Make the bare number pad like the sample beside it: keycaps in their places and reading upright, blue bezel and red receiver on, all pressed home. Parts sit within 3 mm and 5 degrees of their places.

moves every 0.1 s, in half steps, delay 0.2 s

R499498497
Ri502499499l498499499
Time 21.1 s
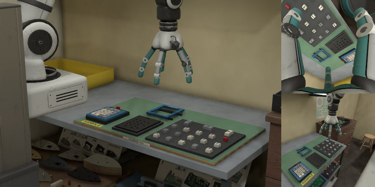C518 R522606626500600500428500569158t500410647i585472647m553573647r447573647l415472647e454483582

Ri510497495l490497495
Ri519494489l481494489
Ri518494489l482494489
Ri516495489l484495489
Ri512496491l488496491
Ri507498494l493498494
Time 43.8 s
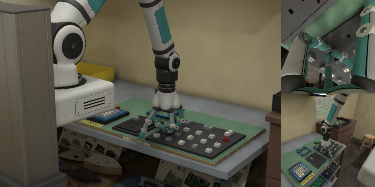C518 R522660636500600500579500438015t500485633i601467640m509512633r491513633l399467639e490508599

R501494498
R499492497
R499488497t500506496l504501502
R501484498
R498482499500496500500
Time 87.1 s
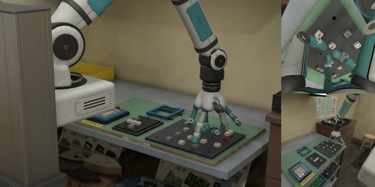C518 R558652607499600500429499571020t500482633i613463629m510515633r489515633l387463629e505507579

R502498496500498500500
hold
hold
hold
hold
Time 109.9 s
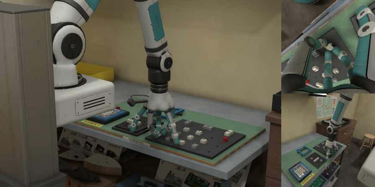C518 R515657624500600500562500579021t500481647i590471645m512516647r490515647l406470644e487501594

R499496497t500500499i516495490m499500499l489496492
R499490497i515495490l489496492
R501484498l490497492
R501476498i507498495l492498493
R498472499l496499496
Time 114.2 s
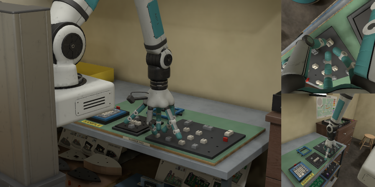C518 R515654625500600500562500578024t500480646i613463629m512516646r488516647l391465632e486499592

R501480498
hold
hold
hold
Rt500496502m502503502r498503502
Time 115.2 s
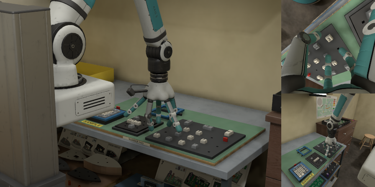C518 R515648624500600500562500578079t500451653i613463629m528538653r472538654l391465632e483496589

Rt500486495
Rt500495498r496505497
hold
hold
R504498500500496500500t500511500m498498499r503497500
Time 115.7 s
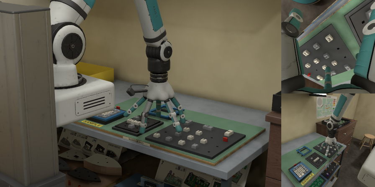C518 R515648624500600500562500578158t500410646i613463629m553572647r447572647l391465632e483496589

R509498499500494500500t500514500m496495499r505494500
R516498498500488500500t500512500m495493500r506492500
R522498499500482500500t500508500m494492500r506491500
R530498500500478500500t500505500m494492500r506491500
R537498500500474500500t500505500m493491500r506491500
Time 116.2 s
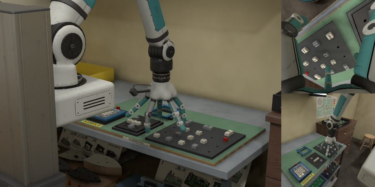C518 R518648625500600500557500582143t500423647i613463629m548566647r453565647l391465632e484496589

R543498501500468500500t500504500m494491500r507491500
R547498502500466500500t500505500m493491500r507491500
R550500504500464500500t500506500m493491500r507491500
R551500502501462498500t500507500m493491500r507491500
R551498502501462498500t500507500m493491500r507490500
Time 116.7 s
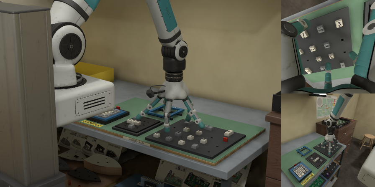C518 R529648626500600500531501595116t500431647i613463629m539553647r462552647l391465632e489499589

R551498502500462500500t500508500m493490500r507490500
R553498503500462500500t500508500m493490500r507490500
R553498503500462500500t500508500m493490497r507490496
R553498503501462498500t500508500m493490493r507490492
R551498502501462498500t500509500m493490490r507491489
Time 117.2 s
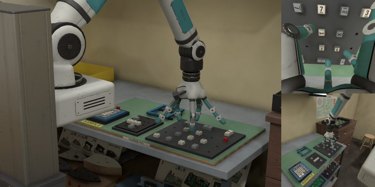C518 R544648627500600500494500600086t500443647i613463629m528539647r472538647l391465632e495504589

R551498502500462500500t500511499m494491489r506492490
R550498504500462500500t500511495m494492492r506492493
R552498505501462498500t500511491m494492496r506491497
R551498502501462498500t500511488m494492498r506492498
R549498501500462500500t500511490m494491499r504495499
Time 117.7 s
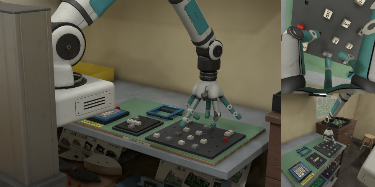C518 R558648629500600500459500591052t500458644i613463629m518525634r482524634l391465632e502509589

R549498503500464500500t500511494m497495499r503495499
R542500503500468500500t500508498m497496500r503496500
R538498503501472498500t500506500
R532498501501476498500t500505500
R526498500500480500500t500506500m499499500
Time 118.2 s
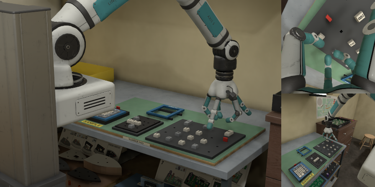C518 R571648630499600500431500572027t500474633i613463629m512516633r488516633l391465632e508516589

R517498501500488500500t500505500
R511498500501492498500t500501499i499500500m499498499r501499499l497499497
Rt500502498i498501502m498497498r502497498l499499499
Rt500502500i500500499m501500500r500500501l496498496
Rt500502501i503499497m501501501r499501501l496498496
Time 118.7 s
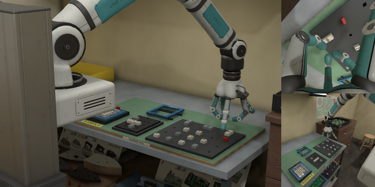C518 R577648630500600500421500561020t500480632i612463630m510514632r490514632l391465632e510520589

hold
hold
hold
hold
R498498499
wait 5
R499502497
R499506497
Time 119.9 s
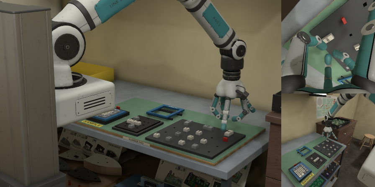C518 R577648630500600500421500561020t500482633i611464630m511514633r489515633l388463630e510520589

R498510499
R500512500
R500510500
R499506497
hold
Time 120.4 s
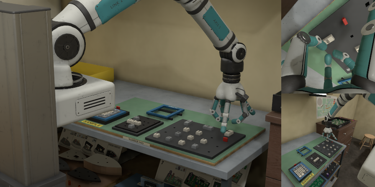C518 R577651630500600500421500561020t500482633i611464630m511514633r489515633l388463630e511521589

hold
hold
R499510497
R499520497
R498526499
R498524499
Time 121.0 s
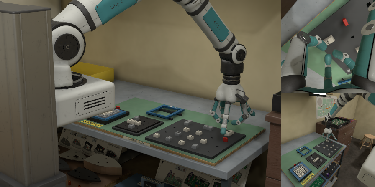C518 R577652630500600500421500561020t500482633i611464630m511514633r489515633l388463630e512522589

R499522497
R501518498
R500512500
R498506499
hold
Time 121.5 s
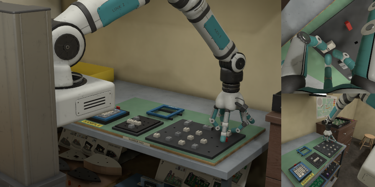C518 R577659630500600500421500561020t500482633i611464630m511514633r489515633l388463630e513527591

hold
R499498497t500502500i501500499m498499500r501498500l499500499
Rt500505500m497496500r503496500
Rt500505500m497496500r503496500
Rt500503500m497495500r503495500
R498500499t500502497m499498497r501498497
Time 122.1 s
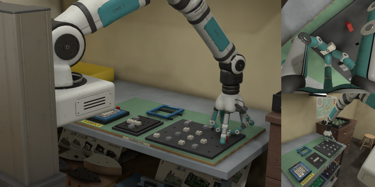C518 R577660630500600500421500561016t500484633i610464631m510513634r490513634l389464631e514527591

Rt500504495i500500499m498496495r502496495l501500500
Rt500507494i496501503m497495494r503495494l504501503
Ri494502505m497495496r502495496l506502505
Rt500506496i495502504m498495497l505502504
Ri497501502l503501502
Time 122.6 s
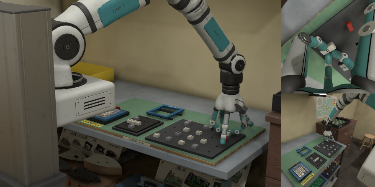C518 R577660630500600500421500562015t500484633i606466636m508513633r492513632l395465636e514528591

hold
Ri499500500r501495497l500501500
hold
R499494497
R498490499
R500488500
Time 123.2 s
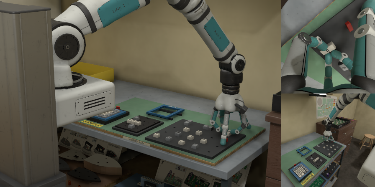C518 R577660630500600500421500562015t500484633i598468641m508513633r492513632l403469642e514528591

R501486498
R496482498m500494497r500495498l497498498
R485474500502506501500
R470468505500516500500
R446472510500528500500
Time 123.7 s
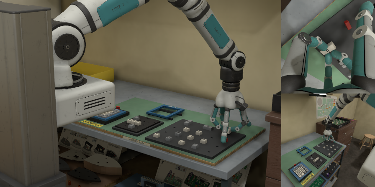C518 R576657630500600500421500562015t500484633i595469643m508513633r492513633l403469642e513525590

R422478515500538500500
R403488520499546502500
R389494521499554502500
R382498522500558500500t500507495r499494497
R380498523502560501500
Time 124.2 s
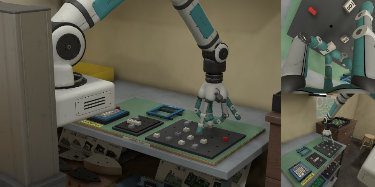C518 R560651634500600500442500582015t500484633i595469643m508513633r492513633l400468640e504514592

R380498523501560503500
R380498521499560502500
R380498521499560502500
R382498522501560503500
R384498523502560501500
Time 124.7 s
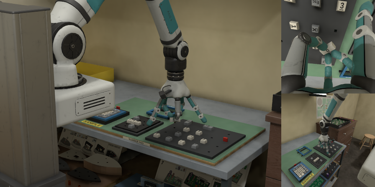C518 R527651640500600500495500600015t500484633i595469643m508513633r491513633l400468640e488504597

R387500522502558501500m501494497r498494498
R399502518501552503500
R416506515501544503500
R440508509499532502500
R463510506499520502500
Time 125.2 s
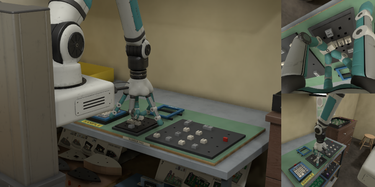C518 R496651647501600500548500588015t500484633i595469643m508513633r491513633l400468640e473500602

R482510501
R494506500502502501500
hold
Rm502494498r497494498
R502498496
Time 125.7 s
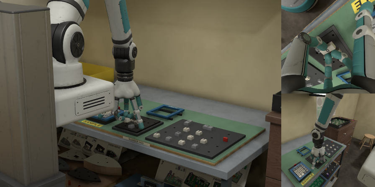C518 R486654649500600500562500578015t500484633i595469643m508513633r491513633l400468640e469501605

hold
hold
hold
hold
Rr500495497
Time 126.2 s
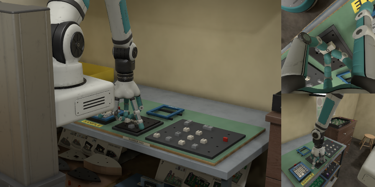C518 R486654649500600500562500578016t500484633i595469643m509513633r489512634l400468640e469501605

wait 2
R502502496t500510492m500492495r502493495
R502508496m499492495r502492495
R501510498
R501508498
R501506498
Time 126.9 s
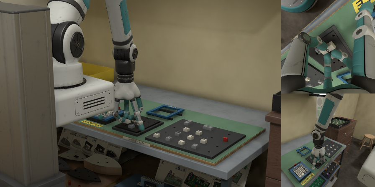C518 R486656649500600500562500578016t500484633i595469643m509513633r489512633l400468640e469502606

R501504498
R501504498
R500508496
R500510496
R500512496
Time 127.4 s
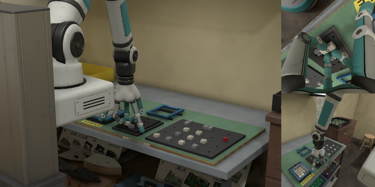C518 R487657649500600500562500578016t500484633i595469643m509513633r490512633l400468640e470503607

R498516495
R498518495
R498516495
Rt500510494m495494495r506494495
hold
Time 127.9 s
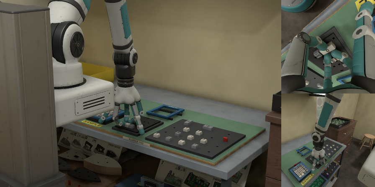C518 R487659649500600500562499578016t500483633i595469643m509512632r490512633l400468640e470504609

hold
R500504496t500505497i502499499m498497497r503497497
R501498498t500499500i501500500m500499500r500499500
R501498498m501500500r499500500
Rt500498500m501501500r499501500
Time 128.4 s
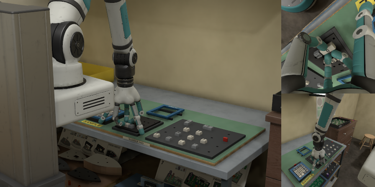C518 R486659649500600500562499578016t500484633i595469643m509513632r490513633l400468640e470504608

hold
Rr498502500l499500499
Ri503499498m501501500l498499498
hold
hold
R501492498r499501501
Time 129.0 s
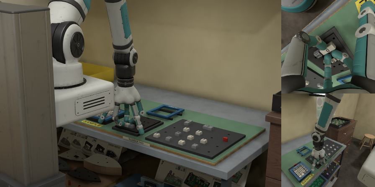C518 R486659649500600500562500578019t500482633i597469642m510514632r489514632l402468641e470504608

R501488498
R499484497i505498496l492498494
R502480496500498500500i509497493r501500500
R508476490500486500500i511496491l487496490
R518474482500468500500i509497492l490497492
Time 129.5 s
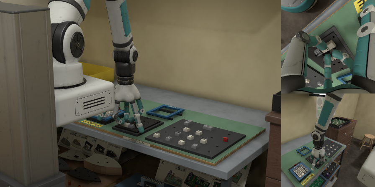C518 R486657649500600500562500579020t500482633i600467640m511514632r488515633l402468641e470503607

R533476468500446500500i506498494
R544482458500426500500i504499496l495498496
R549490455500418500500l495498495
R549496455500416500500
R549500455500414500500l497499497
